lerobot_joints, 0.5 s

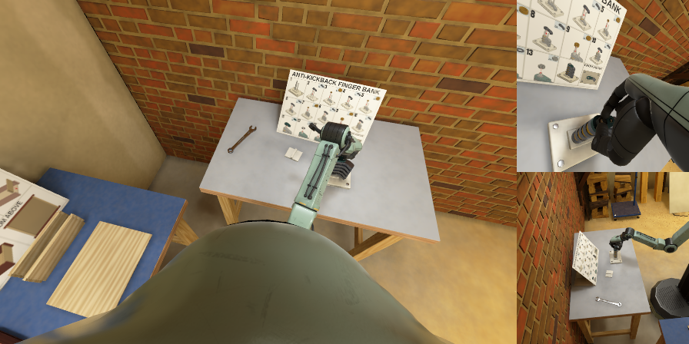R joints 23 22 93 -18 -84 28, 642 -286 981, 0 1 -100, 58 -81 0, 3, tips 23 40 128, 25 72 131, 8 54 76, -13 51 68. Torso joints 743. Base. Camera 99 4 1709, 53 3 -85, 5 -100 0
{"j1.pos": 22.8, "j2.pos": 22.5, "j3.pos": 93.4, "j4.pos": -18.1, "j5.pos": -83.5, "j6.pos": 28.4, "grip.pos": 3, "thumb_x.pos": 22.9, "thumb_y.pos": 40.4, "thumb_z.pos": 127.7, "index_x.pos": 24.8, "index_y.pos": 71.6, "index_z.pos": 131.3, "middle_x.pos": 8.1, "middle_y.pos": 54.1, "middle_z.pos": 76.3, "ring_x.pos": -13.4, "ring_y.pos": 51.3, "ring_z.pos": 68.0, "t1.pos": 743.4, "forward.pos": 0.0, "left.pos": 0.0, "turn_left.pos": 0.0}

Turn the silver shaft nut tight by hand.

{"j1.pos": 15.8, "j2.pos": 31.9, "j3.pos": 77.0, "j4.pos": -37.5, "j5.pos": -100.8, "j6.pos": 72.5, "grip.pos": 0, "thumb_x.pos": 23.8, "thumb_y.pos": 47.9, "thumb_z.pos": 124.0, "index_x.pos": 26.3, "index_y.pos": 60.6, "index_z.pos": 125.7, "middle_x.pos": 8.1, "middle_y.pos": 53.4, "middle_z.pos": 76.7, "ring_x.pos": -13.3, "ring_y.pos": 50.6, "ring_z.pos": 68.3, "t1.pos": 743.3, "forward.pos": -0.1, "left.pos": 0.0, "turn_left.pos": 0.0}
